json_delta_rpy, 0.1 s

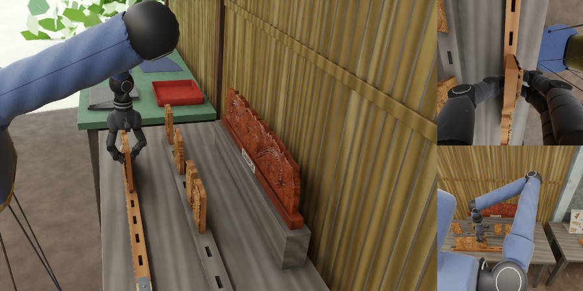R 530 -21 184, 0 0 -100, -100 8 0, 14, tips 0 -18 176, 15 19 178, -15 19 177. Base. Camera 384 -1250 898, 32 82 -48, 94 -35 4

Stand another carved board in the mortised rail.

{"arm": {"position": {"x": 0.3, "y": -0.2, "z": -2.3}, "grip": 0.00}}
